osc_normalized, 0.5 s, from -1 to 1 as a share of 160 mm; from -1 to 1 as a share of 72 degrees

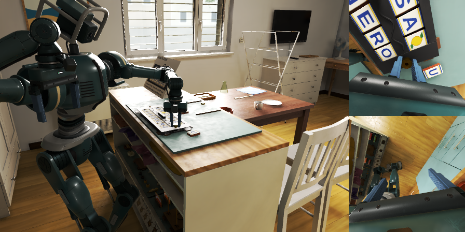R 301 -361 297, 0 0 -100, 0 -100 0, 110. L 408 213 48, 0 0 -100, 97 24 0, 25. Base. Camera 844 -829 522, -37 86 -36, 92 39 0

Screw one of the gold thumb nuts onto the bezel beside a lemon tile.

[0.000, 0.000, 0.000, 0.000, 0.000, 0.000, -1.00, 0.018, -0.004, -0.002, -0.001, 0.008, -0.806, 0.73, 0.000, 0.000, 0.000]
